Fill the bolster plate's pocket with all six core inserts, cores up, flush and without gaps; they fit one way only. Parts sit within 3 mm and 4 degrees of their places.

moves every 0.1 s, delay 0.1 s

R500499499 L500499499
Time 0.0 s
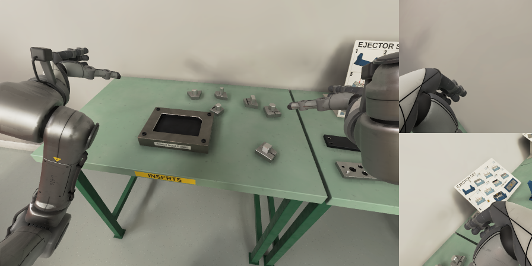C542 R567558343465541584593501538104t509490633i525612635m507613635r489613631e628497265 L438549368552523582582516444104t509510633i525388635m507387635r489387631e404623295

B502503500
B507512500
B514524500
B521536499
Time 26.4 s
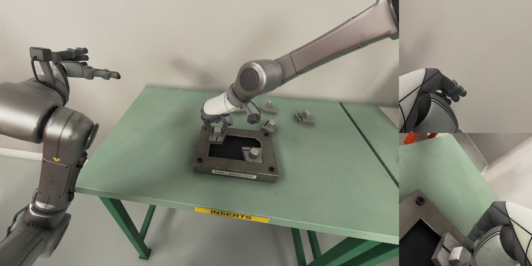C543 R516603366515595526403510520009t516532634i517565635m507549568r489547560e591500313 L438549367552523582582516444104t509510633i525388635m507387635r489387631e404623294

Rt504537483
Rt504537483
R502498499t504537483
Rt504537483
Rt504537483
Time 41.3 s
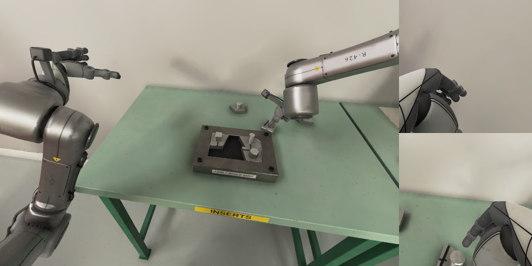C542 R571612388484594530567488574019t515526634i517576635m507547579r489543571e610510308 L438549368551523582582516444104t509510633i525388635m507387635r489387631e404623295

R498507501t501504500i500495500
Rt501504500i500495500
Rt501504500i500495500
Rt500504500i499499500
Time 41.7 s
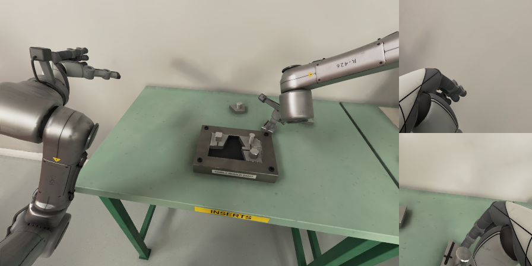C543 R570614389484594530567487573011t515531634i517571636m507547580r489543571e608513311 L438549367552523582582516444104t509510633i525388635m507387635r489387631e404623295

Rt500500499i500498499
Rt501514496i502484495m500500499r500500498
Rt503528489i505470488m500500497r500500497
Rt504537484i507463482m500500496r500500497
Rt504536484r500500497
Rt504535484m500500497r500500497
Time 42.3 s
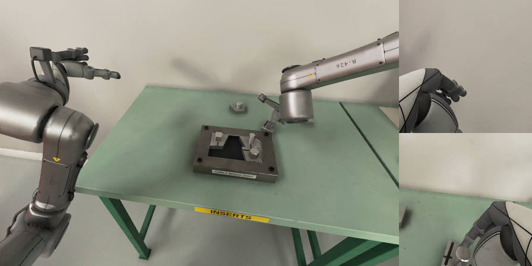C543 R570615389484594530567488573008t516534633i517568635m507547576r489543568e608513310 L438549367552523582582516444104t509510633i525388635m507387635r489387631e404623294

R500499499t504535484m500500497r500500497
Rt504535484m500500497r500500497
R499496498500501500500t504535484m500500497r500501497
R496483496500502500500t504535484m500500497r500501497e495490498
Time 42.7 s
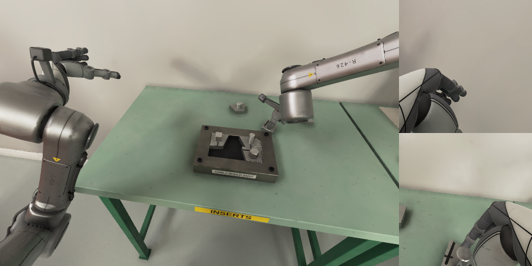C543 R571615389484594530567488573008t516534633i517568635m507547573r489543564e608513311 L438549367552523582582516444104t509510633i525388635m507387635r489387631e404623295

R491468493501504500500t504535484m500500497e492480494
R479457485501510499500t504535484m500501497r500501498
R467456476500517500500t504535484
R457464471499521500500t504535484m500501498r500501499
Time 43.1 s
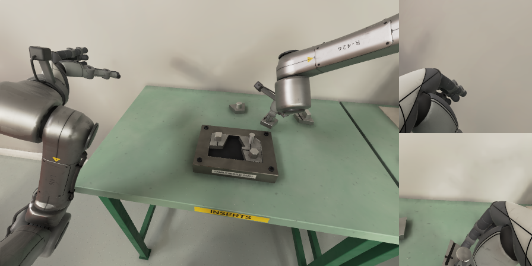C543 R563600383489594533576487563008t516534633i517568635m507548569r489545561e602503309 L438548367551523582582516444104t509510633i525388635m507387635r489387631e404622295

R453475468499524500500t504535484m500501499r500502499
R450484467499525499500t504535484
R450488466500526500500t504535484e439496519
R450490466500526500500t504535484e439500517
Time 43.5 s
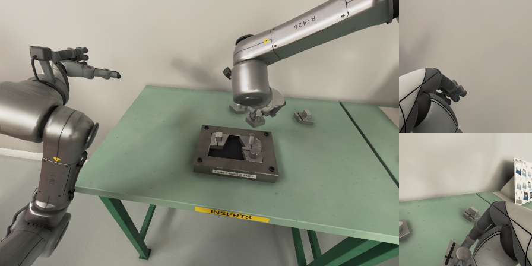C543 R544593371500594535593487533009t516534633i517568635m507549567r489547560e581498315 L438548368551524582582516444104t509510633i525388635m507387635r489387631e404622295

R450490465500525500500t503535484e441504514
R450493465499525500500t503535484e443509512
R452498467499525500500t503535484e446514511
R458511471499522500500t503535484e452522512
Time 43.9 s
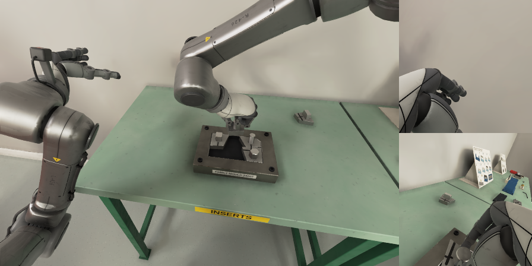C543 R525591357513594532599487499009t516534633i517568635m507549567r489547560e558500320 L438549367551523582582516445104t509510633i525388635m507387635r489387631e404623295

R467524477500517501500t503535484e460529512
R481530486500511501500t503535484e474528511
R492527493t503535484
R499516497t503535484
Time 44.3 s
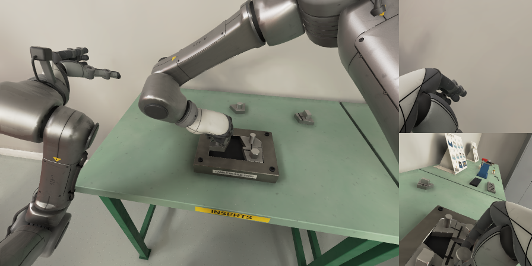C543 R516600351518594529597487482009t516534633i517568635m507549567r489547560e548508323 L438549367551523582582516444104t509510633i525388635m507387635r489387631e405623295

Rt503535484
Rt503535484
Rt503535484
Rt503535484
